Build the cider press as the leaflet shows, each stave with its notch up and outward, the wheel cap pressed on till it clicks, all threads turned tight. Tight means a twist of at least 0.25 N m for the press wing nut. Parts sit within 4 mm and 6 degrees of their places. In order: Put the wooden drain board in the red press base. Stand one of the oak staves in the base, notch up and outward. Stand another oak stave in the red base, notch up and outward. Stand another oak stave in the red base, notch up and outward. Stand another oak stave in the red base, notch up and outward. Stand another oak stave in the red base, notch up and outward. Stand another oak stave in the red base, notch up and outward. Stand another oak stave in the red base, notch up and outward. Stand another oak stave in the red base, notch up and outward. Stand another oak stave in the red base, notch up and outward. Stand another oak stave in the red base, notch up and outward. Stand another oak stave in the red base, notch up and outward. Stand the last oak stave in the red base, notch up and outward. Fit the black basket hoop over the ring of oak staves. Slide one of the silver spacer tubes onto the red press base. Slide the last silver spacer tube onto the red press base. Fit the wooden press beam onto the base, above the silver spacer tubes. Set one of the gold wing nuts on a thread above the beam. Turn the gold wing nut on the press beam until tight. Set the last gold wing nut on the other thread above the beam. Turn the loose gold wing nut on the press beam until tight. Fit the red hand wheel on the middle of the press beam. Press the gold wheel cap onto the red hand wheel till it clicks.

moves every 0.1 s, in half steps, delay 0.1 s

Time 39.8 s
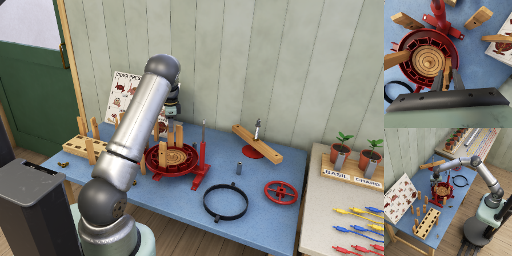C531 R481663529500600500489500599022e481565447

R490418498
R478394495500498500500
R456390492
R434398492500496500500
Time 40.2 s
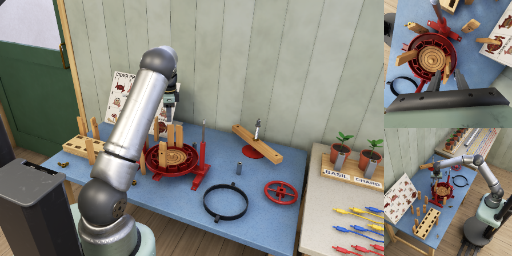C531 R477643528500600500488500599034e476557441

R414416488500494500500
R400436484499494502500
R388458483497492501500
R381476483498492499500
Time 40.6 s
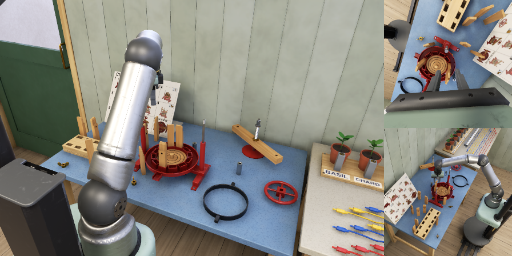C531 R454625525500600500483500598034e467550436

R377494483500492500500
R377508483500492500500
R381524483500492500500
R384536482500492500500
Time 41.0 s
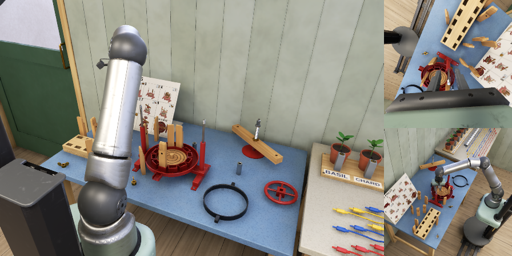C531 R430626521500600500477500597034e457549437

R388548483499494502500
R391560485499494502500
R401572487500494500500
R412582487500494500500
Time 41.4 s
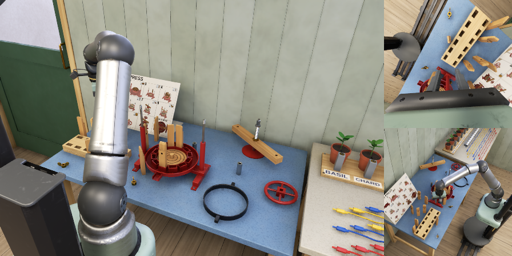C531 R403640516500600500472500596034e448554443

R432594491502496501500
R453598493502496501500
R472584495
R488564497
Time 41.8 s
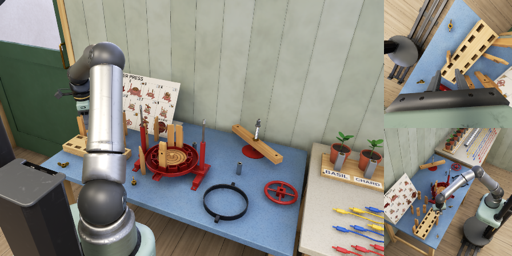C531 R391660515500600500469500595034e441561451

R498540499
R502520501
R500508500
hold
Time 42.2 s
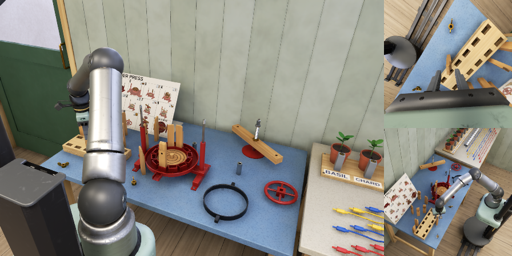C531 R391666514500600500469500595034e440564452

hold
hold
R500518500e504512510
R502538501
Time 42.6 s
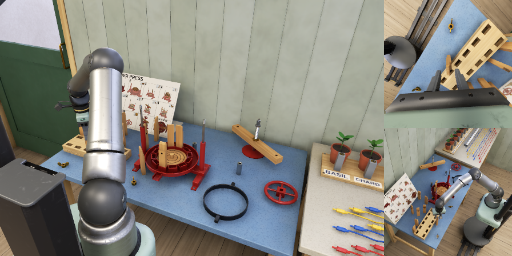C531 R391669514500600500469500595034e441565453

R503544503
R499538502
R500526500
R500514500500500500466
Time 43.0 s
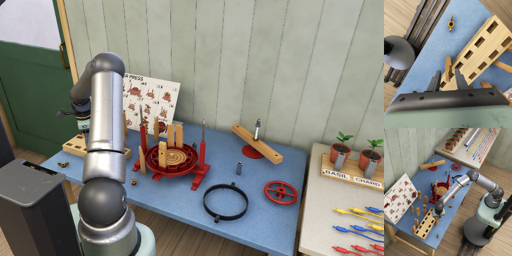C531 R391676515500600500469500595034e440568456

R500504500
hold
hold
R500496500
R500476500
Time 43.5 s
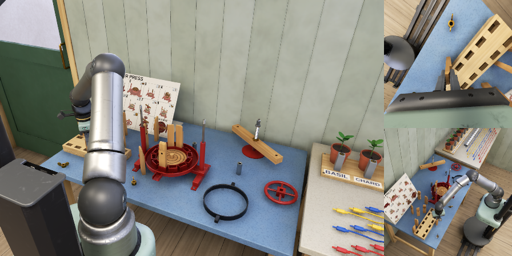C531 R391676515500600500469500595009e440569456

R503450499
R518422492500498500500
R540404488500496500500
R559400483500494500500
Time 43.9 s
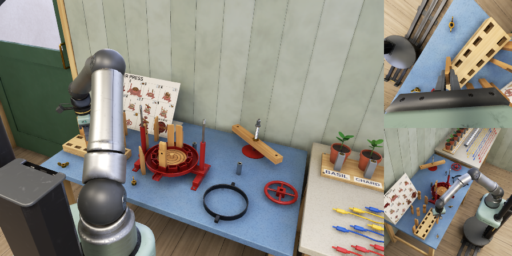C531 R394663514500600501468500595009e445560449

R571406480498492499500
R581414482498490499500
R590422486500490500500
R597428491499490502500
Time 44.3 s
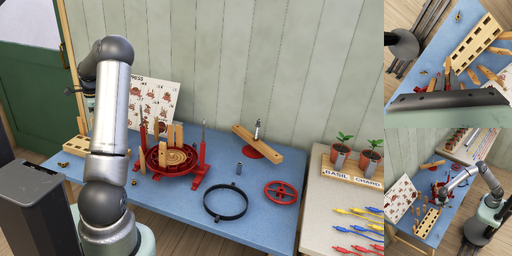C531 R413641510500600501461499592009e455549436

R601432497498488499500
R606442505498488499500
R610450511500488500500
R613464521500488500500
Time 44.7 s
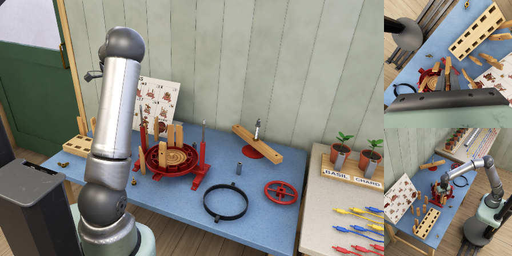C531 R434628510500600500454500589009e464544428

R613478530500486500500
R612504538500486500500
R605530544501488498500
R586562543501490498500
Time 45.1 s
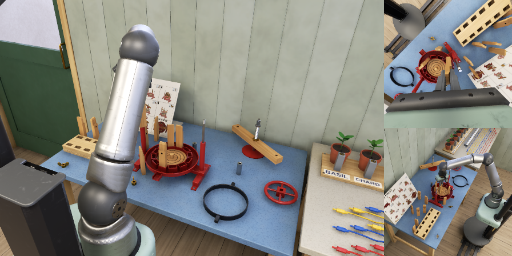C531 R461627519500600500444500583009e473549432

R565586536500492500500
R540596523
R521594513501498498500
R507576505
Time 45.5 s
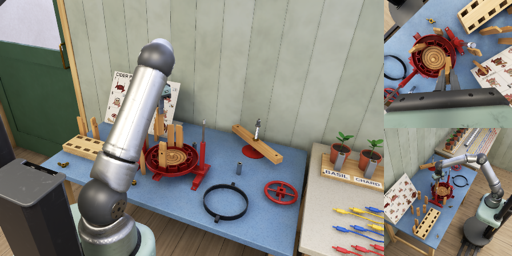C531 R471647525500600500441500580009e480558440

R501554503
R500530500
R500512500
R498504499
